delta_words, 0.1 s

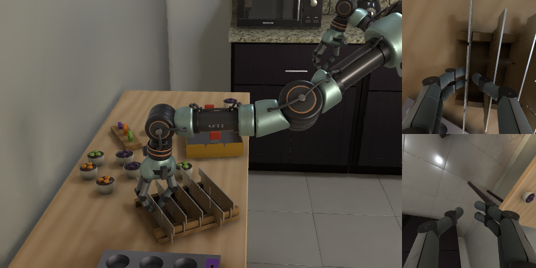R 463 597 1879, -29 96 5, -89 -24 -38, 19, tips 0 -19 146, 12 18 147, -12 17 147. L -127 699 1073, -12 99 8, 89 7 45, 10, tips 0 14 145, 12 -13 147, -12 -13 146. Base. Camera 756, -1 43 90, 100 2 0

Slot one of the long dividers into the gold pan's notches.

R right 0 open 1t500500500i500499500m500500500 L left 1 open 1t500500500i500500500m500500500
